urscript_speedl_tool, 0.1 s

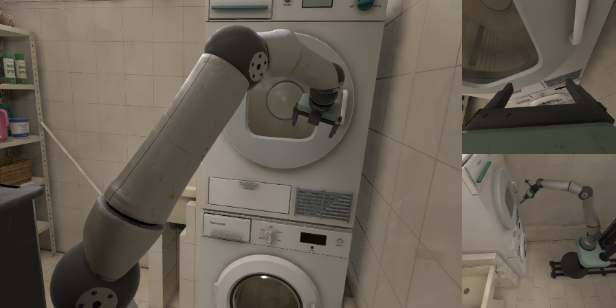R 266 105 901, 11 65 76, 91 25 -34, 110. Base. Camera 1346, 1 22 98, 100 -4 0

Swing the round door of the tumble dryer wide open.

speedl(in_tool([0.158, 0.185, -0.138, -0.23, 0.36, -0.56]), a=5)
rq_move(0)
set_base([0.000, 0.000, 0.00])
